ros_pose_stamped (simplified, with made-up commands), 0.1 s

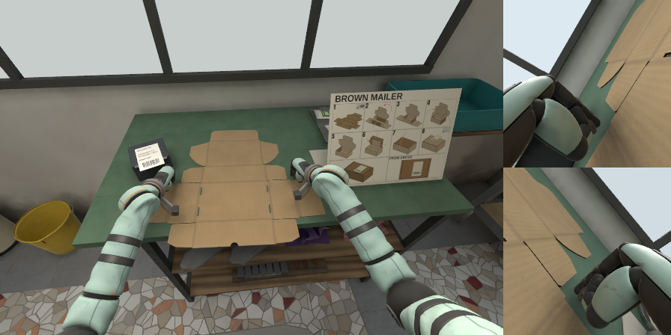R 598 -208 858, 36 7 -93, 91 19 37, 0, tips 18 37 67, 14 40 105, 5 37 63. L 616 199 859, 52 6 -85, -83 27 -49, 0, tips 18 -37 67, 15 -39 104, 5 -37 63. Base. Head -6 41. Camera 121 -9 1411, 69 -8 -72, -11 -99 1
right_pose: {position: {x: 0.5980, y: -0.2085, z: 0.8584}, orientation: {x: 0.619, y: 0.763, z: 0.144, w: 0.119}}
right_gripper: {position: 0.0000}
right_thumb: {thumb_x: 0.0180, thumb_y: 0.0367, thumb_z: 0.0675}
right_index: {index_x: 0.0144, index_y: 0.0401, index_z: 0.1046}
right_middle: {middle_x: 0.0050, middle_y: 0.0367, middle_z: 0.0627}
left_pose: {position: {x: 0.6156, y: 0.1990, z: 0.8591}, orientation: {x: -0.587, y: 0.763, z: -0.138, w: 0.234}}
left_gripper: {position: 0.0000}
left_thumb: {thumb_x: 0.0179, thumb_y: -0.0369, thumb_z: 0.0675}
left_index: {index_x: 0.0146, index_y: -0.0393, index_z: 0.1043}
left_middle: {middle_x: 0.0048, middle_y: -0.0365, middle_z: 0.0628}
base: {forward: 0.0000, left: 0.0000, turn_left: 0.000}
head: {pan: -0.108, tilt: 0.722}

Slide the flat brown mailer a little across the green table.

right_pose: {position: {x: 0.5980, y: -0.2085, z: 0.8507}, orientation: {x: 0.618, y: 0.763, z: 0.144, w: 0.119}}
right_thumb: {thumb_x: 0.0179, thumb_y: 0.0367, thumb_z: 0.0670}
right_index: {index_x: 0.0142, index_y: 0.0406, index_z: 0.1050}
right_middle: {middle_x: 0.0048, middle_y: 0.0365, middle_z: 0.0624}
left_pose: {position: {x: 0.6156, y: 0.1989, z: 0.8515}, orientation: {x: -0.587, y: 0.763, z: -0.138, w: 0.234}}
left_thumb: {thumb_x: 0.0186, thumb_y: -0.0378, thumb_z: 0.0680}
left_index: {index_x: 0.0140, index_y: -0.0406, index_z: 0.1047}
left_middle: {middle_x: 0.0048, middle_y: -0.0366, middle_z: 0.0627}
base: {forward: 0.0001, left: -0.0001, turn_left: 0.000}
